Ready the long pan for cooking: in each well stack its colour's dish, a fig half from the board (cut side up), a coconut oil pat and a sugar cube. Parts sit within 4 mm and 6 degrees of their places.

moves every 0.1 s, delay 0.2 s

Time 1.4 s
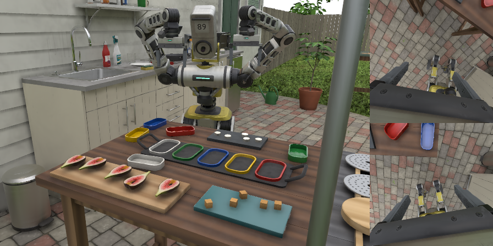C519 R491547587500600500403500522110e454507648 L573545583500600500402500522110e627514624

hold
R500498500 L500498500
R500492500e500492500 L500492500e500492500
R500485500e500484500 L500485500e500484500
R500479500e500480500 L500479500e500479500
R500474500e501479500 L500474500e498478500
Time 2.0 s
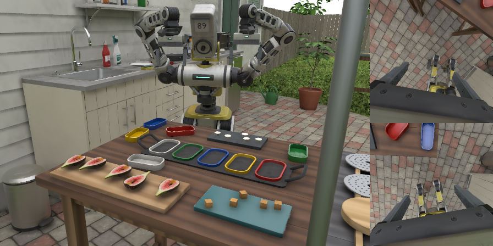C519 R491544587500600500403500522110e454504648 L573541583500600500402500522110e627511624

R500475500e501479500 L500475500e498478500
R500479500e500480500 L500479500e500479500
R500481500e500480500 L500481500e501480500
R500481500e500480500 L500481500e500480500
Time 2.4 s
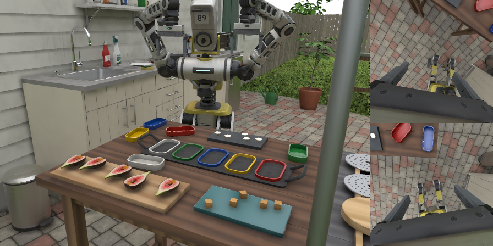C519 R491533587500600500403500522110e455495647 L573530583500600500402500522110e627501624

R500480500e500480500 L500480500e500480500
R500480500e500480500 L500480500e500480500
R500481500e500480500 L500481500e500480500
R500484500e499480500 L500484500e502481500
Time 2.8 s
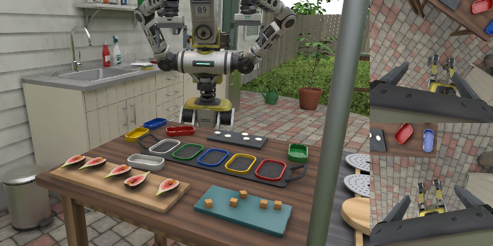C519 R491524587500600500403500522110e455486647 L573521583500600500402500522110e627492624

R500489500e498483500 L500490500e503485499
L500496500
hold
hold
